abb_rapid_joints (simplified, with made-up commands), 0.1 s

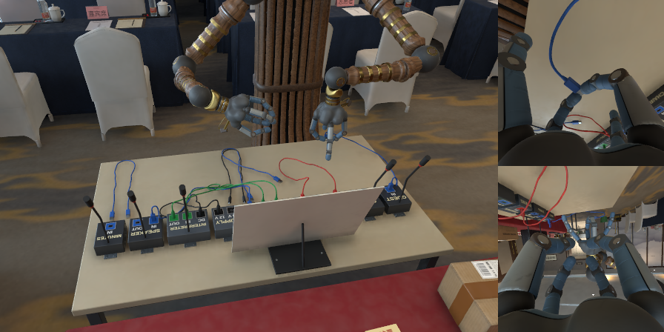R joints 96 45 -93 109 108 -81 -112, 529 -267 224, 10 90 -42, -59 40 70, 38, tips 0 -29 179, 29 0 179, 0 28 179, -29 0 179. L joints 30 62 -101 112 60 -91 -22, 518 -11 97, 0 0 -100, 29 96 0, 5, tips 0 12 161, 116 0 177, 0 -13 160, -115 0 177. Torso joints 384. Base. Camera 1772 -589 965, -79 15 -60, 19 98 0
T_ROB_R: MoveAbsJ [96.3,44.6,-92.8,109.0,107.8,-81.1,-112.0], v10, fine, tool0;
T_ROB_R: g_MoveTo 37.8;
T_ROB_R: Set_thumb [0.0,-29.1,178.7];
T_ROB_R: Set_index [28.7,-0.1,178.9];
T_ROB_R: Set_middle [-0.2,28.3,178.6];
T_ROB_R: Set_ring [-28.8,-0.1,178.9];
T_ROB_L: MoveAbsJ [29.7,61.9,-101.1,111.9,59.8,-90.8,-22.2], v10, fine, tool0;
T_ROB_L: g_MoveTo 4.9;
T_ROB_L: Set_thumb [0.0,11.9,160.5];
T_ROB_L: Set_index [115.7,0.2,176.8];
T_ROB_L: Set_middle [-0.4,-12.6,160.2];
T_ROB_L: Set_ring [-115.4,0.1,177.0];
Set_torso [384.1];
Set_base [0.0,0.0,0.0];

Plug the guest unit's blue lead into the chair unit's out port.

T_ROB_R: MoveAbsJ [96.3,44.7,-92.8,109.1,107.8,-81.0,-111.9], v10, fine, tool0;
T_ROB_R: g_MoveTo 38.1;
T_ROB_R: Set_thumb [0.0,-29.6,178.6];
T_ROB_R: Set_index [28.4,-0.2,179.0];
T_ROB_R: Set_middle [-0.2,29.0,178.5];
T_ROB_R: Set_ring [-29.4,-0.1,178.7];
T_ROB_L: MoveAbsJ [30.7,60.5,-99.7,113.0,58.8,-91.8,-14.3], v60, fine, tool0;
T_ROB_L: g_MoveTo 0.0;
T_ROB_L: Set_thumb [0.0,-2.4,148.6];
T_ROB_L: Set_index [116.1,0.1,176.7];
T_ROB_L: Set_middle [-0.3,8.9,141.6];
T_ROB_L: Set_ring [-115.0,0.1,177.1];
Set_torso [383.2];
